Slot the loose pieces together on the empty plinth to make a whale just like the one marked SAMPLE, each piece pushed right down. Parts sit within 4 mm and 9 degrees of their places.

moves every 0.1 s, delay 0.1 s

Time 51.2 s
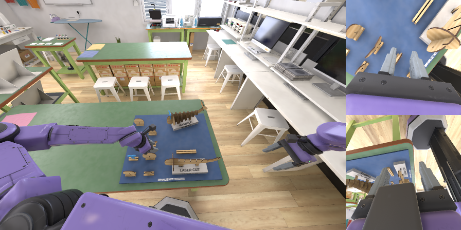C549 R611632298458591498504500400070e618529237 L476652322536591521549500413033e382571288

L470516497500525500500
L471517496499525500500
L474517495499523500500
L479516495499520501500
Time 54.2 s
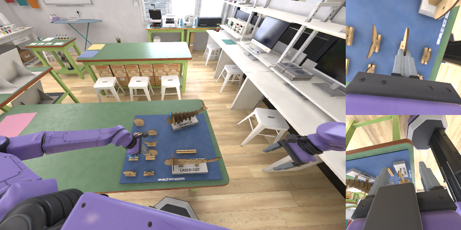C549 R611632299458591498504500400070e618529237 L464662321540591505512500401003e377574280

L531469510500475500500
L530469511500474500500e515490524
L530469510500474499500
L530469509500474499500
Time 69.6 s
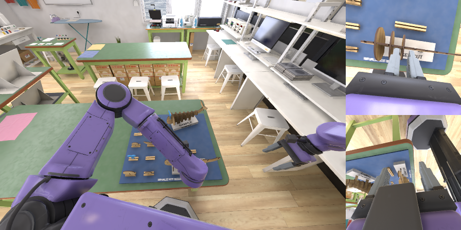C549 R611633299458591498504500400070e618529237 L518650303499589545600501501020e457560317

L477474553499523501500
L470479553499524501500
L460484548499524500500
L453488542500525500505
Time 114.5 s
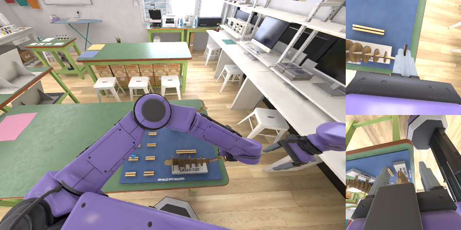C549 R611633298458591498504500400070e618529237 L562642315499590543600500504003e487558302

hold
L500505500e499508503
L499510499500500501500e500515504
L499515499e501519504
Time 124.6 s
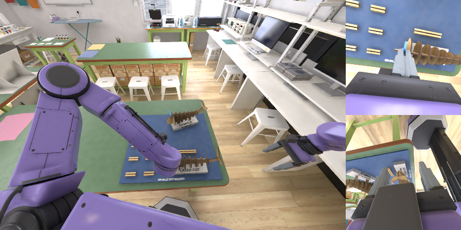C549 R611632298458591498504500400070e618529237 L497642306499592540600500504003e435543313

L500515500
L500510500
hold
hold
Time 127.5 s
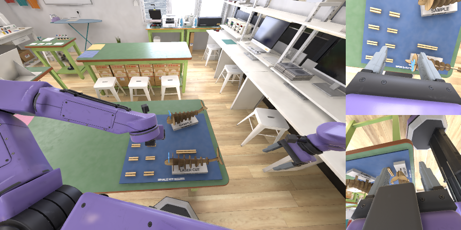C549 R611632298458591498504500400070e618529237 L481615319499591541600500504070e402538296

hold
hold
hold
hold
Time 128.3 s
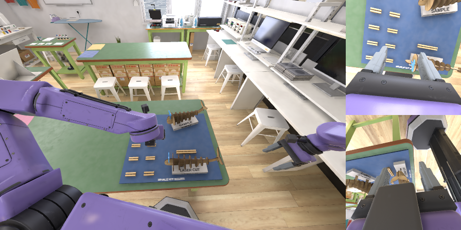C549 R611632298458591498504500400070e618529237 L481615319499591541600500504070e402538296

done
